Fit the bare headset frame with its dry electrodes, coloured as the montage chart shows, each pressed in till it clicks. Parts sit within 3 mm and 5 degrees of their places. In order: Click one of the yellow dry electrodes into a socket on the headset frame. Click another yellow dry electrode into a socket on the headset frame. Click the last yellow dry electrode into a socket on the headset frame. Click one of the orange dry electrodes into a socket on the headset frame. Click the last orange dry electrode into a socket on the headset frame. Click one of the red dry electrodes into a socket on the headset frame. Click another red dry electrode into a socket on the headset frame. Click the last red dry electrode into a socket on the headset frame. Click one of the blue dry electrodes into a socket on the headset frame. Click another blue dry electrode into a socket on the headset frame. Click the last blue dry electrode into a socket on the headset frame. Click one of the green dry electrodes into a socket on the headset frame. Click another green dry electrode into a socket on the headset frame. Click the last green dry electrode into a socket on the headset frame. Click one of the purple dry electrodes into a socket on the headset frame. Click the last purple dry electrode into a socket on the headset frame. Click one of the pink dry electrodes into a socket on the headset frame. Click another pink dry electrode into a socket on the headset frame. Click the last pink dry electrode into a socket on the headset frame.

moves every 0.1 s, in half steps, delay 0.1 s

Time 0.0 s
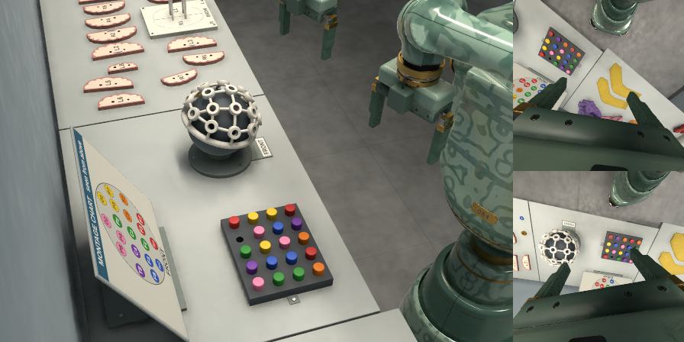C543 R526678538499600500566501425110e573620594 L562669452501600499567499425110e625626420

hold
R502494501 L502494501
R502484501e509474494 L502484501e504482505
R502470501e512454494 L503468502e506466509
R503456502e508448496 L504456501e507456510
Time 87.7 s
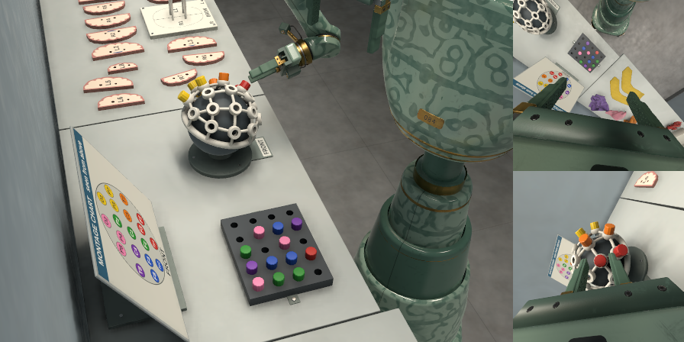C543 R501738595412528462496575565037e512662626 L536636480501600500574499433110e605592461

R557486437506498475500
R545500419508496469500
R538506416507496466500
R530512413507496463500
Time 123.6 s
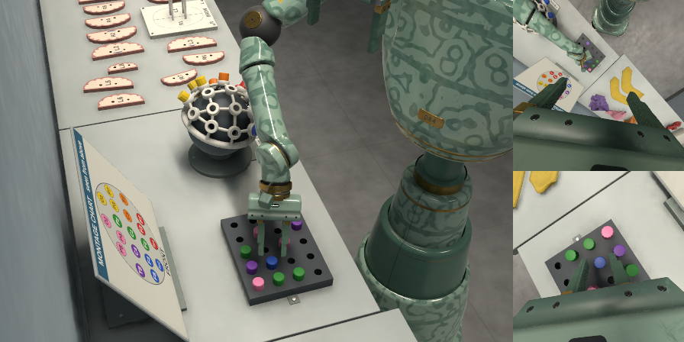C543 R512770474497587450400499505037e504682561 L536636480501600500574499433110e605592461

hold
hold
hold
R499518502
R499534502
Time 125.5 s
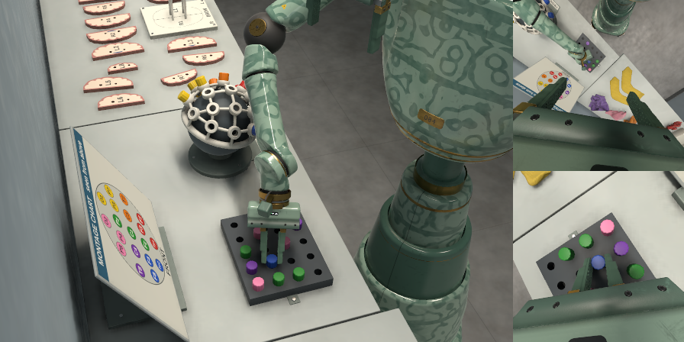C543 R512775474498586450400500505023e507685560 L536636479501600500574499433110e605592461

R501416513504502505500
R503426534505504511500
R505446558506506516500
R506462568505506521500
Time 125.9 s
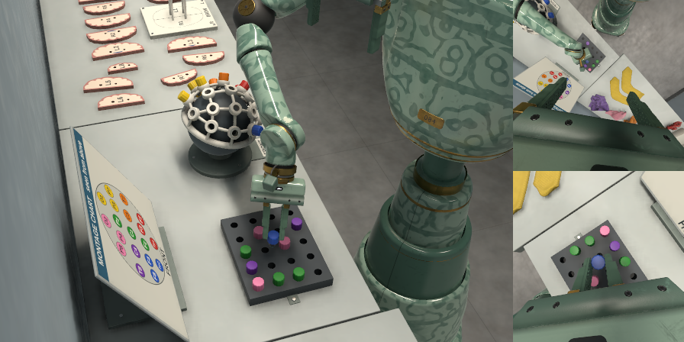C543 R512759480491587452400494507023e501678567 L536636479501600500574499433110e605592461

R504470570504508525500
R506472571506508526500
R504472570506508526500
R504474570506510526500
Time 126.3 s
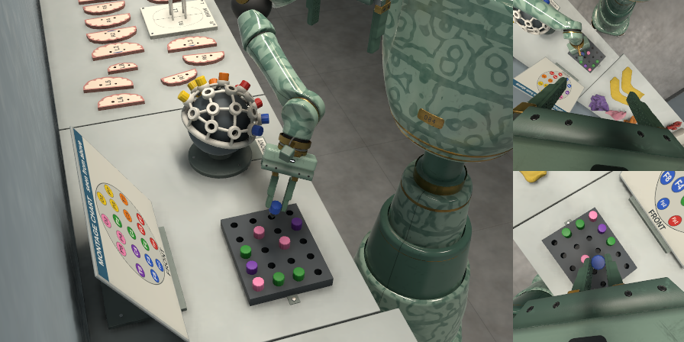C543 R513752495473586456404476512023e500677578 L536636480501600500574499433110e605592461

R506476571503510527500
R505476572503508527500
R504476574505508528500
R505476575505508528500
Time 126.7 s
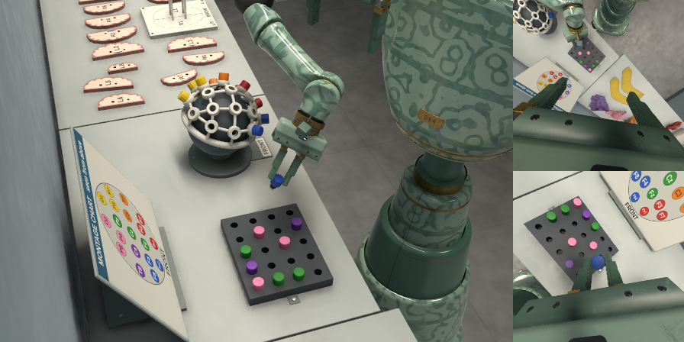C543 R514747510454580460411457517023e501678587 L536636480501600500574499433110e605592461

R507478576503510530500
R507478579503510530500
R506476581502508531500
R504476587501508533500
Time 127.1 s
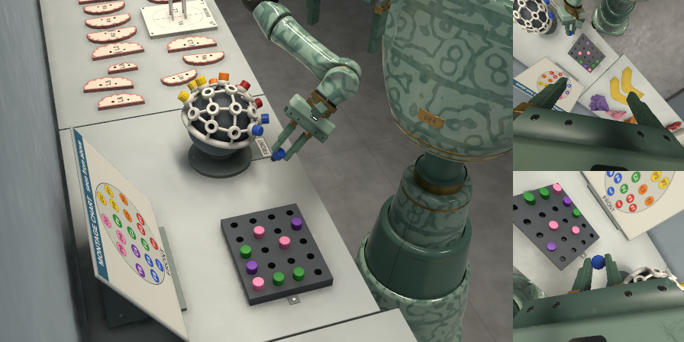C543 R516741526436569466423440521023e504681595 L536636480501600500574499433110e605592461

R507476591502508536500
R509478597502508536500
R508480599502508536500
R497486596501508530500
